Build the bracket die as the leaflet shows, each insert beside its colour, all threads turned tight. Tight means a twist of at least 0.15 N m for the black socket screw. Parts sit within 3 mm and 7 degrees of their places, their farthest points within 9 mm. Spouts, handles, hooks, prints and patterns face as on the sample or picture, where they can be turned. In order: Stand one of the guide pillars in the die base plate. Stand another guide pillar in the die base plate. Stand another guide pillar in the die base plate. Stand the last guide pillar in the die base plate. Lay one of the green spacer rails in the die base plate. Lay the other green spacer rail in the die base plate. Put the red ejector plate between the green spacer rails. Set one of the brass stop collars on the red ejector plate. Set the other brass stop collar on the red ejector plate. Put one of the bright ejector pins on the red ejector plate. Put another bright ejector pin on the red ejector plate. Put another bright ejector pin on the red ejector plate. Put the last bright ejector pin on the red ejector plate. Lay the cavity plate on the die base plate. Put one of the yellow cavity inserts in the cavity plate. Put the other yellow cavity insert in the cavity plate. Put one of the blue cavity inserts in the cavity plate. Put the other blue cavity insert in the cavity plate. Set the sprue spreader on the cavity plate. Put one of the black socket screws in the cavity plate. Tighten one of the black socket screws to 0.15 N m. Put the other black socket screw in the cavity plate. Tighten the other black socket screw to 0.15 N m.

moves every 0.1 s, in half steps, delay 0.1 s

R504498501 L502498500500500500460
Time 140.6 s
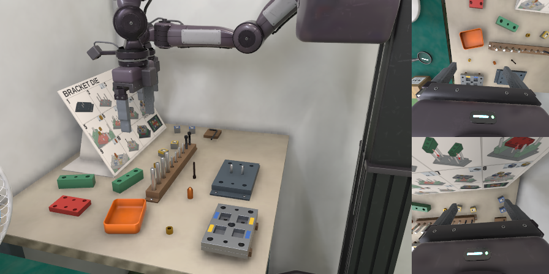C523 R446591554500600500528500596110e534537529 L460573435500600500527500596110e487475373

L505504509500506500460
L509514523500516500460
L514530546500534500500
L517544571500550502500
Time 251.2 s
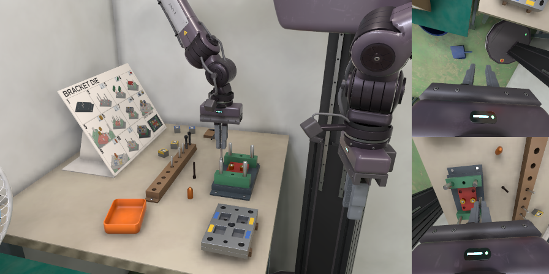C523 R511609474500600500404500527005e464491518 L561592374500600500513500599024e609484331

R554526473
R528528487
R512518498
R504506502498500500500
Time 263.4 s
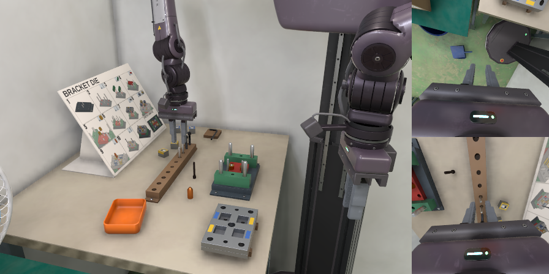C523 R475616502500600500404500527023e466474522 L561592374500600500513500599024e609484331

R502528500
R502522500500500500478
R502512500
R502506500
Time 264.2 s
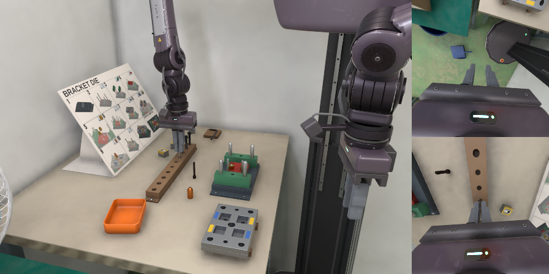C523 R475623503500600500404500527005e465481521 L561592374500600500513500599024e609484331

R504462501
R508436499
R519420492
R542438483
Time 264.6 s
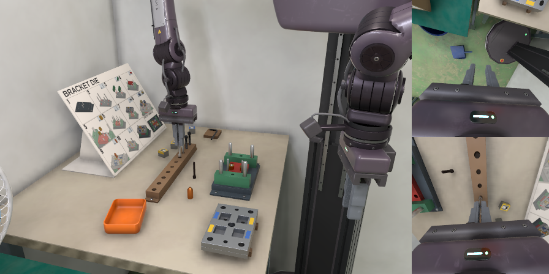C523 R476615503500600500404500527005e466473522 L561592374500600500513500599024e609484331

R564466474
R583490466
R594504462
R600508458
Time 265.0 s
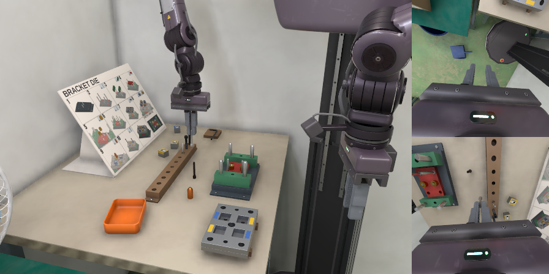C523 R488607497500600500404500527005e467468523 L561592374500600500513500599024e609484331

R600508458
R594512462
R581518468
R555524479
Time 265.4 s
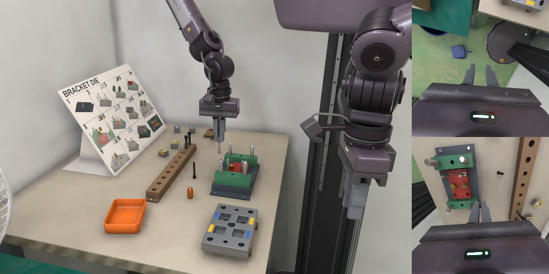C523 R509609488500600500404500527005e465483522 L561592374500600500513500599024e609484331

R527528491
R510520497
hold
hold
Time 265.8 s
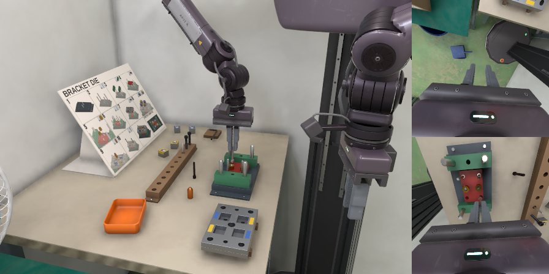C523 R517615485500600500404500527005e466494520 L561592374500600500513500599024e609484331

hold
R500500502
R500502502
R500504502
R502506500
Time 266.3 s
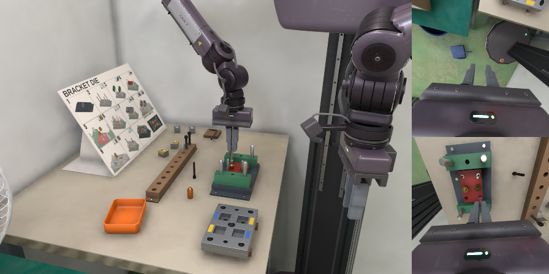C523 R517615485500600500404500527005e466494520 L561592374500600500513500599024e609484331

R504508501
R504510501
R502512500e495510491
R502510500
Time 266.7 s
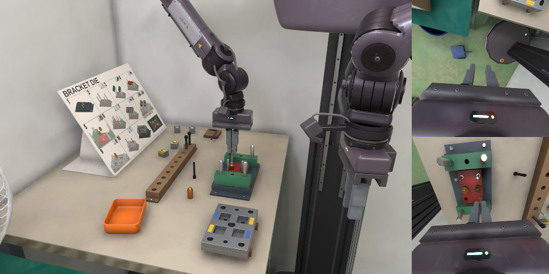C523 R517617485500600500404500527005e467496520 L561592374500600500513500599024e609484331

R502506500
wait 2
R502500500500500500514
R502498500
hold
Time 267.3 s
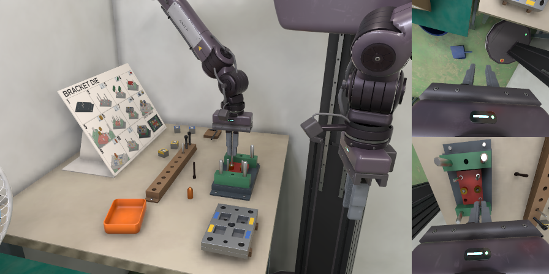C523 R517618485500600500404500527005e466497519 L561592374500600500513500599024e609485331

hold
R502496500
R502494500
R502482500
R499466504500500500504
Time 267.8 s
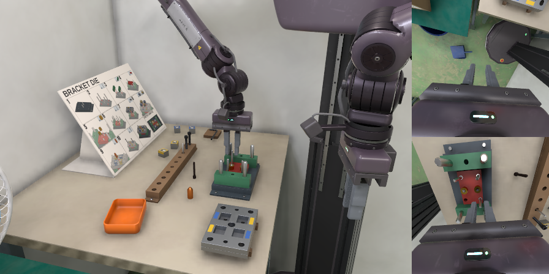C523 R517618485500600500404500527019e466496519 L561592374500600500513500599024e609485331

R491450511
R475444519
R453464532
R434488546
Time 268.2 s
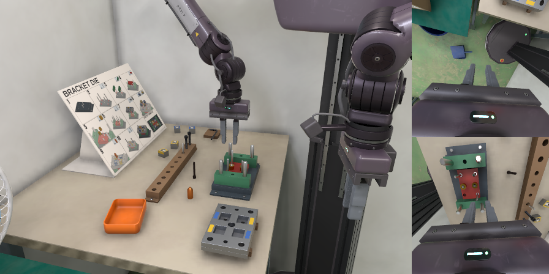C523 R514608487500600500404500527023e466485521 L561592374500600500513500599024e609485331

R425502553
R420506556
R418508556
R418510556
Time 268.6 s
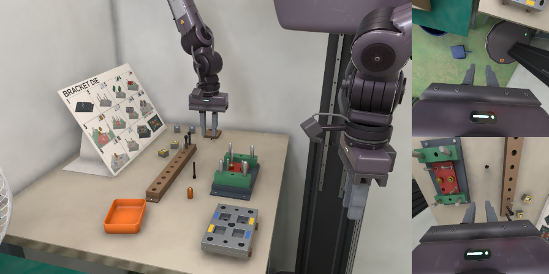C523 R497607498500600500404500527023e467471523 L561592374500600500513500599024e609485331

R425514551
R438518542
R460524527
R482526512
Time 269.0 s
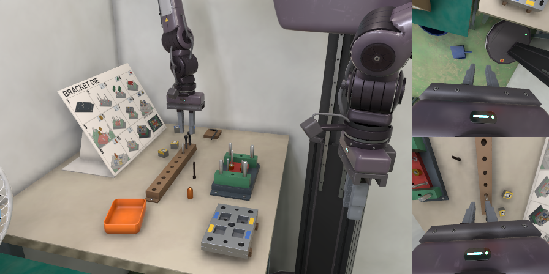C523 R480610509500600500404500527023e468467523 L561592374500600500513500599024e609485331

R497516506
R502504502
hold
hold
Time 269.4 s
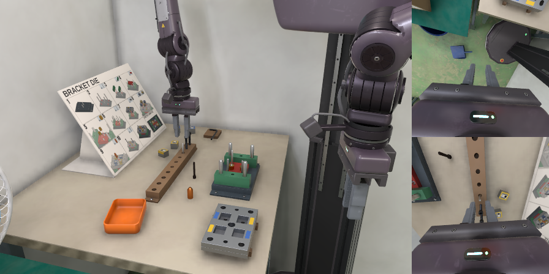C523 R477614511500600500404500527023e467470523 L561592374500600500513500599024e609485331

R504506501
R504516501
R504528501
R504534501
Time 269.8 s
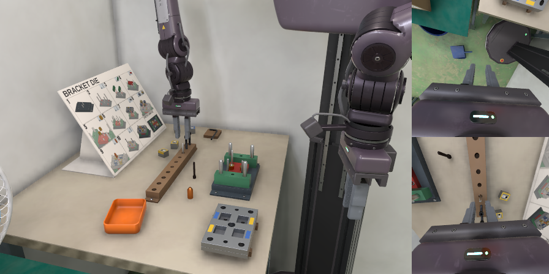C523 R478616511500600500404500527023e467472523 L561592374500600500513500599024e609485331

R504528501
R502520500500500502478
R502512500
R504506501
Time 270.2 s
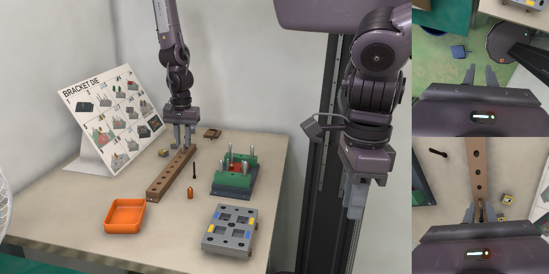C523 R478622511500600500404500527023e466479522 L561592374500600500513500599024e609485331

hold
hold
hold
hold
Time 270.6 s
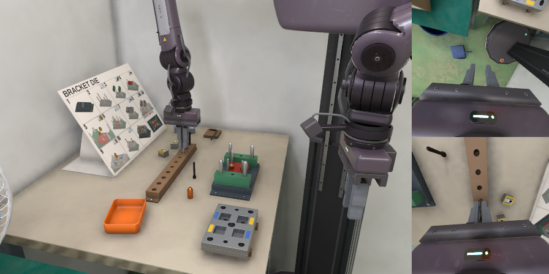C523 R478623511499600500404500527005e466480522 L561592374500600500513500599024e609485331

hold
hold
R502482500
R502460500
R504432499
